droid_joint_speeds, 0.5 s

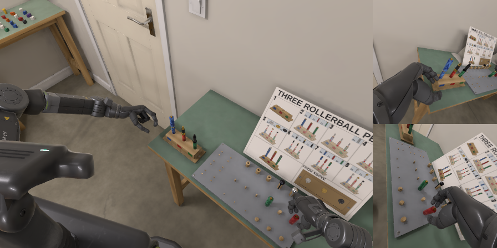R joints 127 114 -125 110 93 -56 -29, 331 -496 53, 0 0 -100, 92 39 0, 30, tips 15 24 125, 24 69 125, 6 69 125, -10 40 66, -21 39 60. L joints 108 35 -143 82 36 35 121, 535 90 82, -34 -75 -57, -91 42 -1, 29, tips 15 -25 125, 24 -69 126, 6 -69 126, -10 -40 66, -21 -39 59. Torso joints 244. Base. Camera 17 -259 868, 57 21 -79, 29 -96 -5

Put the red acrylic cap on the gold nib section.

[-0.01, -0.01, -0.04, -0.01, 0.00, 0.05, 0.00, 0.69, 0.000, 0.000, 0.000, 0.000, 0.000, 0.000, 0.000, 0.000, 0.000, 0.000, 0.000, 0.000, 0.000, 0.000, 0.000, 0.00, 0.00, 0.00, 0.00, 0.00, 0.00, 0.00, 0.69, 0.000, 0.000, 0.000, 0.000, 0.000, 0.000, 0.000, 0.000, 0.000, 0.000, 0.000, 0.000, 0.000, 0.000, 0.000, 0.000, 0.000, 0.000, 0.000]
